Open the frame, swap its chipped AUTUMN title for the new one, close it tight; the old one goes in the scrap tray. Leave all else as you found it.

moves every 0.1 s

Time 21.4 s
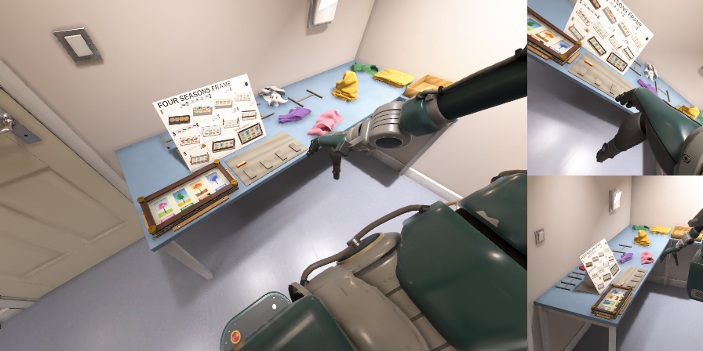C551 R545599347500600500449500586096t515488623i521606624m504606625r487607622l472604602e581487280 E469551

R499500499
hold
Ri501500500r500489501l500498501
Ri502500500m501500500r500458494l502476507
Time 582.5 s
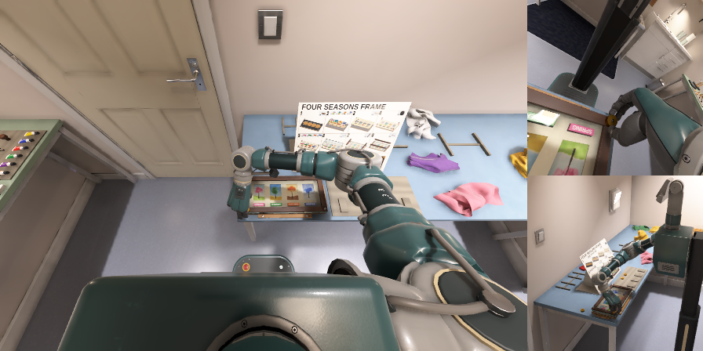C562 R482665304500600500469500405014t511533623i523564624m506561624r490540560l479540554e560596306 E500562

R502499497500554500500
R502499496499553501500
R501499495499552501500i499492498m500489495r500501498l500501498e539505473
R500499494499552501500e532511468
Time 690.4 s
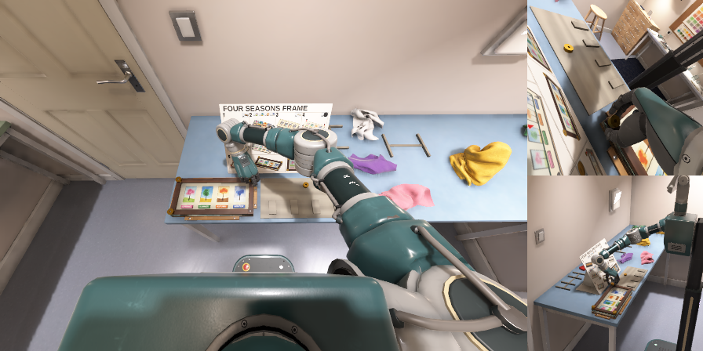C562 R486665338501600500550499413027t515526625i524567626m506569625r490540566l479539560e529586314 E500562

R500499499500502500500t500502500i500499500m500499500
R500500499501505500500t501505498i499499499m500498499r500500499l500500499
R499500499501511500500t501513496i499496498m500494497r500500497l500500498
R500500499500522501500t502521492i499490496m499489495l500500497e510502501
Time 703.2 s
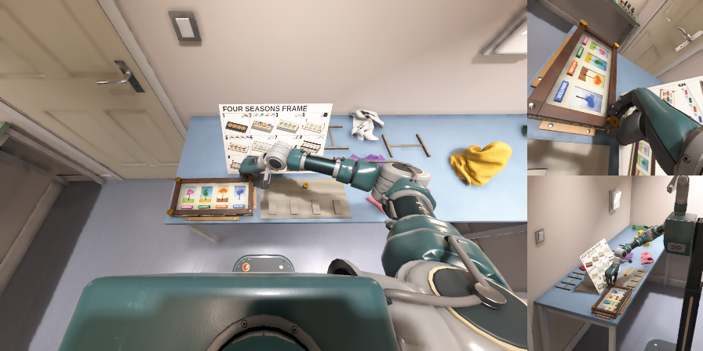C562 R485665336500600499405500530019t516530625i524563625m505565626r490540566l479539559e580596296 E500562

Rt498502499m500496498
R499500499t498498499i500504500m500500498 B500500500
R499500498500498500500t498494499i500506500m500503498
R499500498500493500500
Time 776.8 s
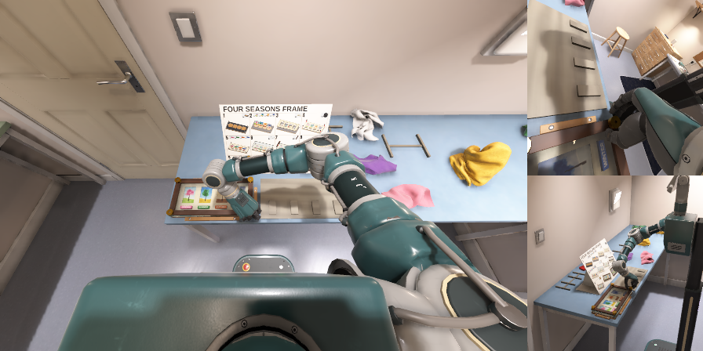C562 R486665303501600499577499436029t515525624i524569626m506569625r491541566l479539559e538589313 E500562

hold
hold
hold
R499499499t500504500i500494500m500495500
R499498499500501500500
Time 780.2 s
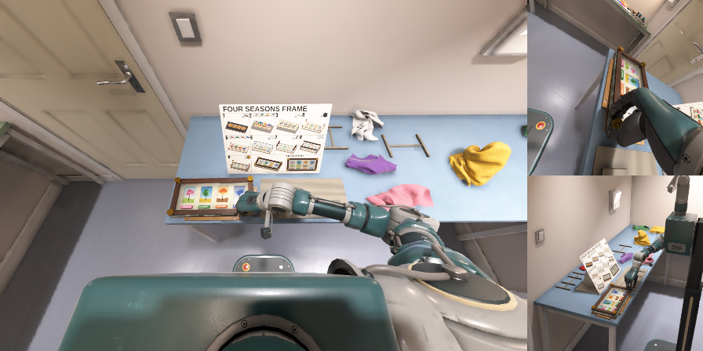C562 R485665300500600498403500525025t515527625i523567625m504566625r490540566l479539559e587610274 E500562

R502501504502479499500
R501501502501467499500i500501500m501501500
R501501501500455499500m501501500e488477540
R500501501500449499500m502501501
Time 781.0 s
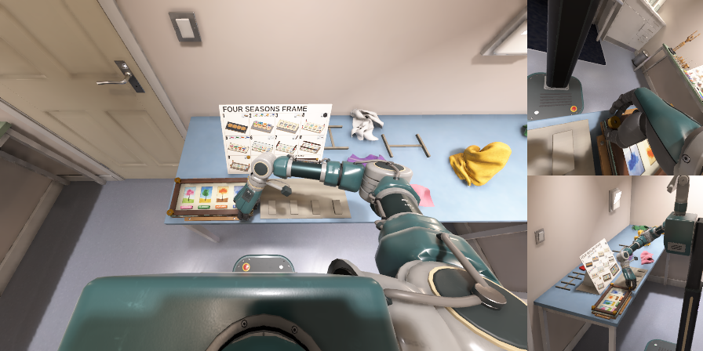C562 R486665302501600500437501422028t515525625i523569626m507567624r490540566l479539559e571598300 E500562

R499501500500448499500m500504502
R498501500500447499500t499500500m500502501
R497500500500447499500t495500500m499500500
R495500500499447500500t492499500e455488515
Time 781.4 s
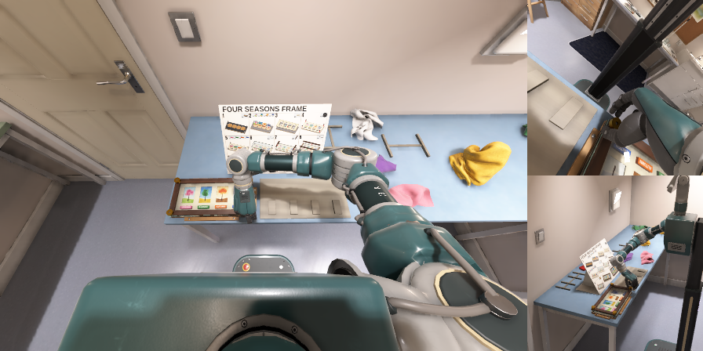C562 R487666302501600500518500402028t525527624i523569626m507570626r490540566l479539559e552595309 E500562

R493500499499448500500t488498500e458487513
R492500499500456500500t486494501m500499500
R492499498500468500500t484489502
R493501497499481500500t481486502
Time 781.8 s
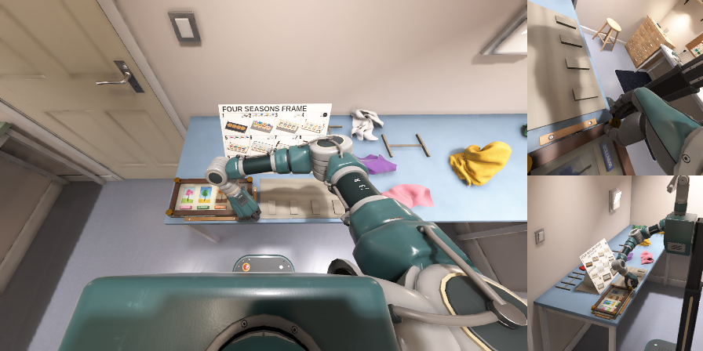C562 R486665303500600500569500428023t519531623i523569626m506569626r490540566l479539559e538590313 E500562

Rt488491500
R501501500500498500500t498498500
Rt505502500
Rt508504500
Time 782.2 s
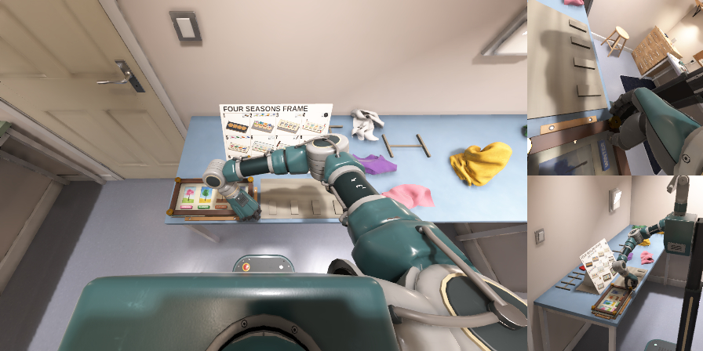C562 R486665303501600500577499436032t510522624i523569626m506569626r490540566l479539559e538590313 E500562

hold
Rt502505500i500496500m500495500
R498499499t501505500i500495500m500494500
R498499500500502500500i500495500
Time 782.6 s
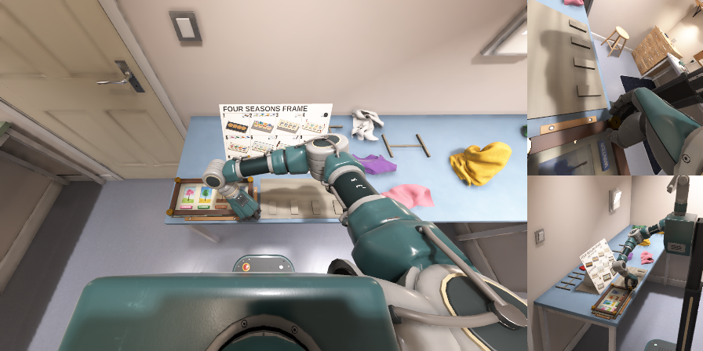C562 R486665303501600500577499436024t515526624i523566626m506566626r490540566l479539559e538590313 E500562

R499499500500505500500t500505500i500496500m500499499
R499500500500509500500t500504499i500498499m500496498
R499500499500519500500t501511497i499495498m500492497r500500498l500500498
R500500499501531500500t502519493i499492497m499487495r500500497
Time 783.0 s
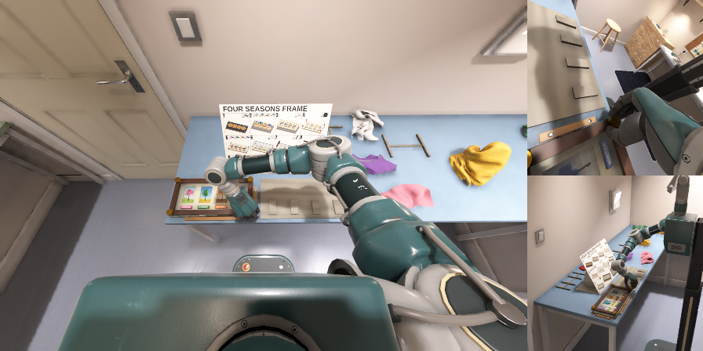C562 R485665303501600500565499424019t513530624i523562625m507567626r490540566l479539559e541591312 E500562

R501500499501542500500t504523492i499490497m499485494l500500497
R502500499500549500500t508524492i499489497m499484494r500500497e538508490
R502499499500553501500r500500497l501501498
R502499499500553500500t515520493m499487495r500500497l501501498
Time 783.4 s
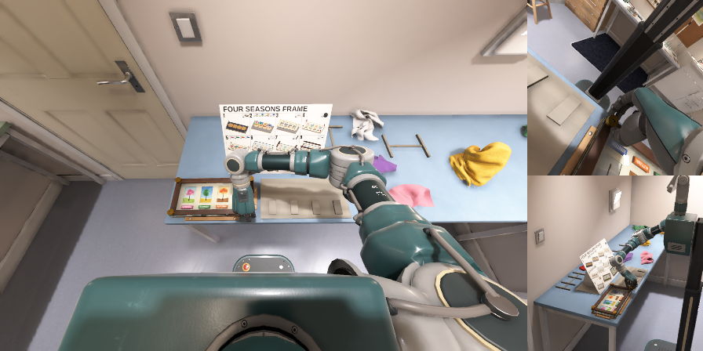C562 R486665302501600500502500400012t505534622i525561625m506561625r490540562l479540556e556595308 E500562

R502499498500553500500t516511497i498494498m500494498r500500497l501501498
R502499498501553500500t516501501i498498500m500499500l500500498e548506476
R501500497501553500500t510496502i499503501m499499500r500501497l500500498
R500501497501553501500r499502500l499500500
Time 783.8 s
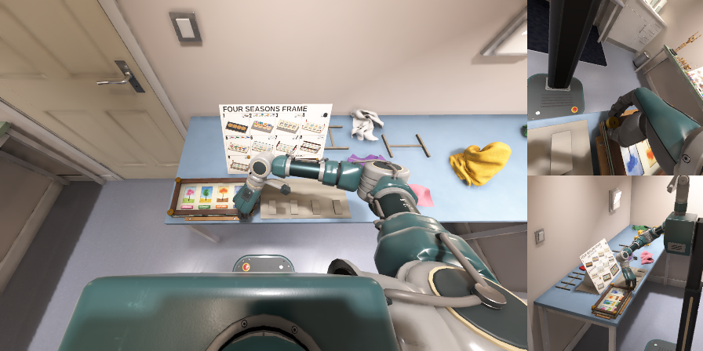C562 R486665302502600499431501428020t512528624i523561625m508567627r491540559l479540553e574599298 E500562

R498501499501553501500t503503500i500502500r499500505l500499505
R497500502502552501500t501504500m498494498l500499505
R497500505502547501500m498493497l500499503
R498500508502528501500m498492497r500500502l500500502
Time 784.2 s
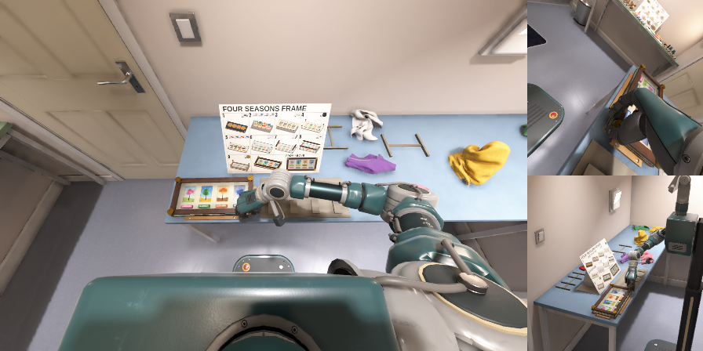C561 R485665300501600498400501493019t515531625i523563625m509567627r490540563l478539557e586603285 E500562

Rm497491497r500500502
R499501502500499500500m497491496l501500502
Rm497491496r500500502
Rm497491496
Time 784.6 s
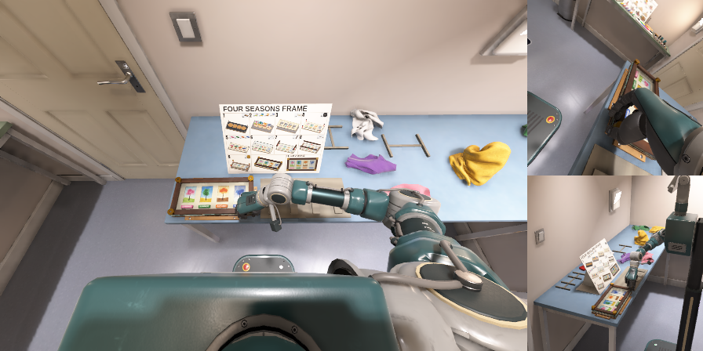C562 R485666298500600496400500498017t515531625i523563625m507564625r490540565l479539559e587604283 E500562

hold
hold
R502499512504499499500t500498500i500502500m498494497
R503499519506495499500t500493499i500506500m498499497
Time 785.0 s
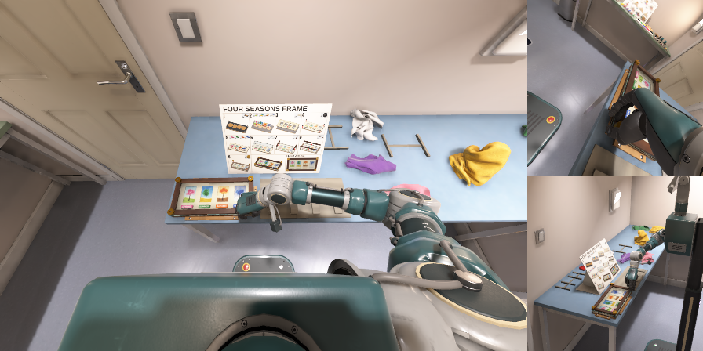C561 R485666298500600497400500497017t515531625i523563625m506564625r490540566l479539560e587604283 E500562

R503499520505486500500m498500497
R501499519504476500500t500496500m497500498
R500499518504464500500
R498499516503453500500m496497498
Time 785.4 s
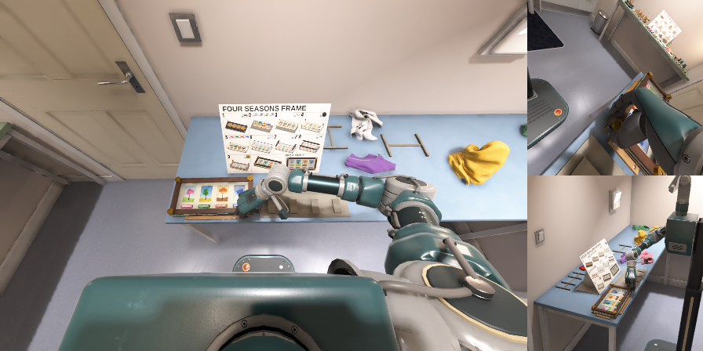C561 R486666301501600499408501461029t515525624i523568625m507570625r490540566l479539560e582599293 E500562

R497499513502448500500
R496499510502447499500m496494498
R497499506501447499500m498493498
R498499504501446499500m498492498
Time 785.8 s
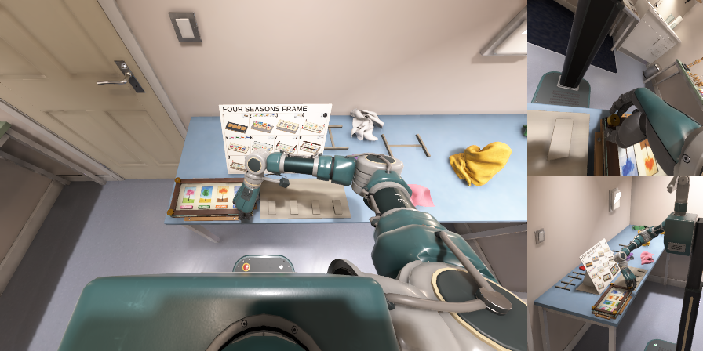C562 R486665303501600501462501407030t518525625i523568625m503571625r490540566l479539560e566596304 E500562

R498500502501445499500t497500500m501493499
R497499501500445499500t493499500
R496499500500445499500t489498500
R494500501500447499500t487497500m502495499e460487511
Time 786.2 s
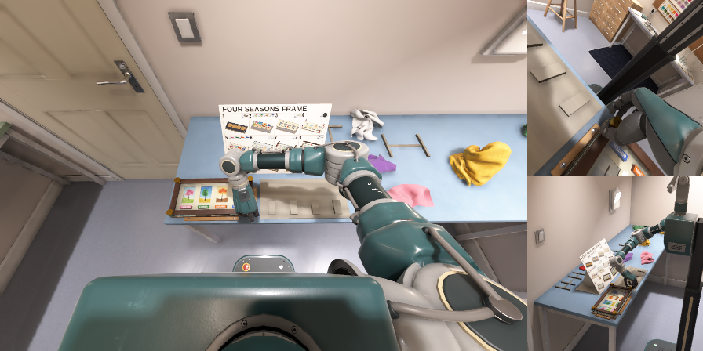C562 R487665304501600501540501408024t528529624i523569625m504568625r490540566l479539560e547592311 E500562

R493500499500458500500t483494500m502496499e468488509
R493500498500471500500t481492501
R497500500500485499500t489495500m501496499
Rt499499500m501497499
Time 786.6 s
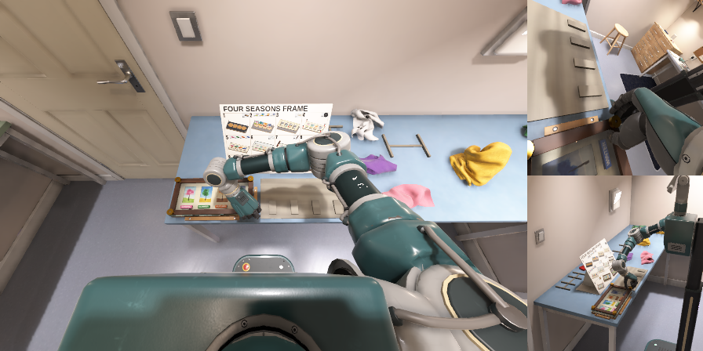C562 R486665304501600501575500434030t508523624i523569625m506568625r490540566l479539560e539588314 E500562

Rt506501500
R499500500500499500500
Rt505504500i500498500m500498499
Rt502505500i500495500m500499500
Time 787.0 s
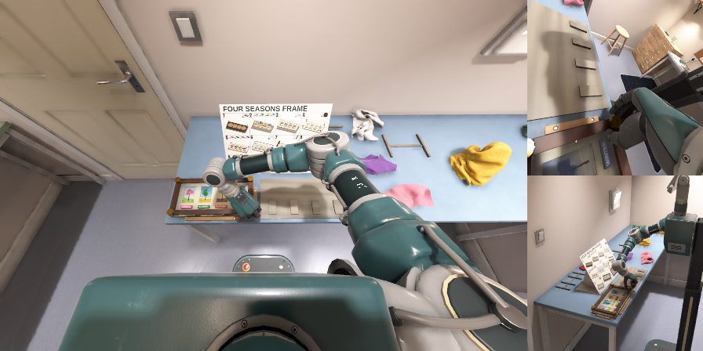C562 R486665304501600501576500435030t513524624i523569625m506569625r490540566l479539560e538588314 E500562

R499500500500501500500m500499500
R499500499500503500500t500503500i500496500m500499500
R500500499500507500500t500503500m500499500
R500500499501517500500t501504499i500498499m500496499r500500499l500500499
